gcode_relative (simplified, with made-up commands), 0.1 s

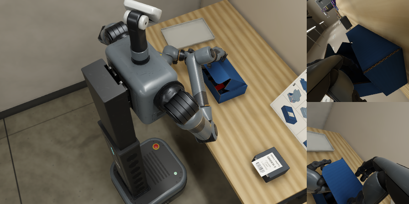R 501 54 996, 14 5 -99, 96 26 14, 53, tips 17 13 123, 27 84 125, 6 82 124, -15 79 121. L 541 140 916, 98 -17 -6, 16 99 -2, 72, tips 17 -1 124, 28 -90 124, 6 -89 124, -13 -40 66. Base. Camera -283 -660 2219, 27 47 -84, 83 -55 -5

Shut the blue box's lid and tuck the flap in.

T1 G91 G1 X0.0 Y0.0 Z0.0 A0.0 B0.0 C0.0 S44.1
T1 M100 (thumb) 0.0 1.5 0.0
T1 M100 (index) 0.0 -1.3 -0.2
T1 M100 (middle) 0.0 -1.7 0.0
T1 M100 (ring) 0.3 -1.7 0.0
T2 G91 G1 X0.0 Y0.0 Z0.0 A0.0 B0.0 C0.0 S70.7
T2 M100 (thumb) 0.1 -1.2 0.0
